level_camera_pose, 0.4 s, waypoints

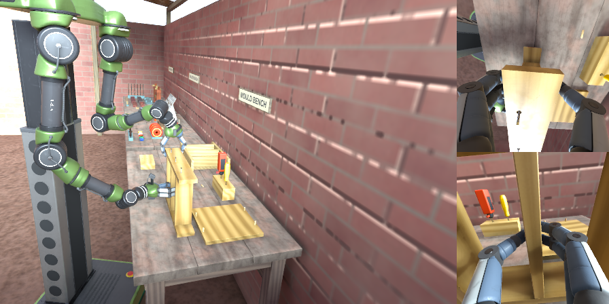R -194 612 1245, 96 -2 29, 29 0 -96, 11, tips 0 -14 144, 12 15 146, -12 15 145. L -243 494 1409, 1 100 0, 94 -1 33, 62, tips 0 39 144, 12 -40 146, -12 -40 146. Base. Camera 745, 3 31 95, 100 -8 0
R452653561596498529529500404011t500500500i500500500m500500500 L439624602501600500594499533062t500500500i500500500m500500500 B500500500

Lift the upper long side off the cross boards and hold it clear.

R452656561596499529529500404000t500531481i500474487m500476489 L439621602500600500594500533047t500465489i500529493m500530493
